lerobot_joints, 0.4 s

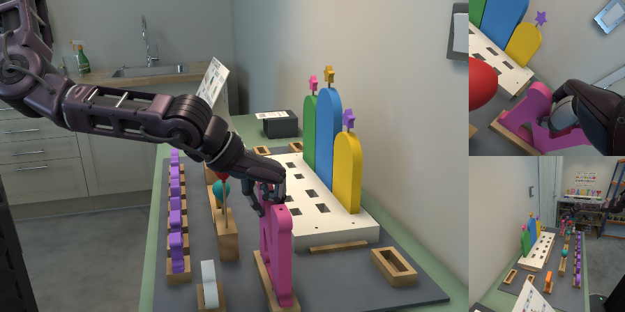R joints -19 37 42 69 61 -41 -31, 294 -602 148, 12 -6 -99, 89 -43 13, 7, tips 12 25 104, 13 52 106, 6 37 55, -8 33 50, -18 33 45. Torso joints 928. Base. Camera -62 -1059 463, 51 79 -36, 83 -56 -6
{"j1.pos": -18.5, "j2.pos": 37.1, "j3.pos": 41.6, "j4.pos": 69.4, "j5.pos": 61.4, "j6.pos": -41.3, "j7.pos": -30.7, "grip.pos": 8, "thumb_x.pos": 12.4, "thumb_y.pos": 25.0, "thumb_z.pos": 104.5, "index_x.pos": 12.8, "index_y.pos": 52.5, "index_z.pos": 105.6, "middle_x.pos": 5.7, "middle_y.pos": 36.5, "middle_z.pos": 54.9, "ring_x.pos": -8.1, "ring_y.pos": 33.5, "ring_z.pos": 50.0, "little_x.pos": -17.7, "little_y.pos": 33.3, "little_z.pos": 44.9, "t1.pos": 927.9, "forward.pos": 0.0, "left.pos": 0.0, "turn_left.pos": 0.0}

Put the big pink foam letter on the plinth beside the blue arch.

{"j1.pos": -22.5, "j2.pos": 38.5, "j3.pos": 44.8, "j4.pos": 79.0, "j5.pos": 57.7, "j6.pos": -46.9, "j7.pos": -21.7, "grip.pos": 0, "thumb_x.pos": 13.3, "thumb_y.pos": 38.0, "thumb_z.pos": 100.8, "index_x.pos": 14.7, "index_y.pos": 39.9, "index_z.pos": 101.7, "middle_x.pos": 5.7, "middle_y.pos": 37.5, "middle_z.pos": 52.6, "ring_x.pos": -8.2, "ring_y.pos": 34.0, "ring_z.pos": 48.5, "little_x.pos": -17.7, "little_y.pos": 34.4, "little_z.pos": 43.7, "t1.pos": 927.9, "forward.pos": 0.0, "left.pos": 0.0, "turn_left.pos": 0.0}
